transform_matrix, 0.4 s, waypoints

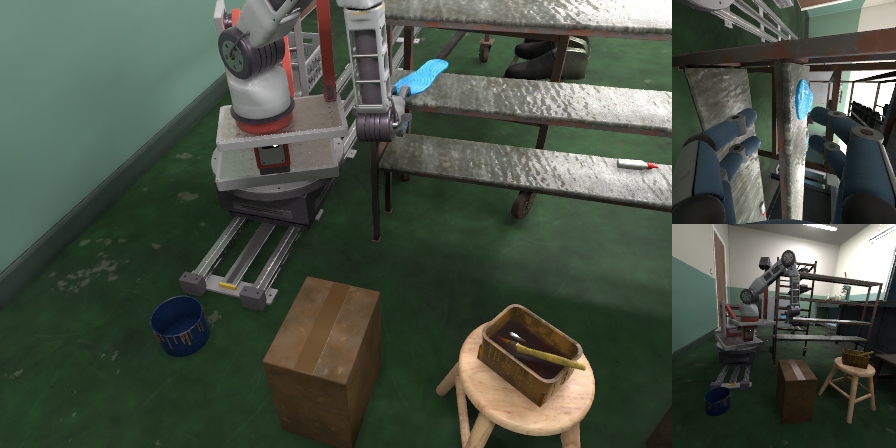R 371 358 561, -86 38 -34, -31 15 94, 60, tips 19 -38 147, 18 38 147, -18 38 146, -18 -38 146. Base. Camera 1564 101 1228, -75 4 -66, 11 99 -7
matrix: -0.413 -0.309 -0.856 0.371 -0.911 0.151 0.385 0.358 0.011 0.939 -0.344 0.561; gripper: 0.060; thumb: 0.019 -0.038 0.147; index: 0.018 0.038 0.147; middle: -0.018 0.038 0.146; ring: -0.018 -0.038 0.146
base: 0.000 0.000 0.000

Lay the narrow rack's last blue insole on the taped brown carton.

matrix: -0.397 -0.317 -0.861 0.365 -0.918 0.132 0.374 0.358 -0.005 0.939 -0.344 0.561; thumb: 0.019 -0.039 0.146; index: 0.018 0.038 0.146
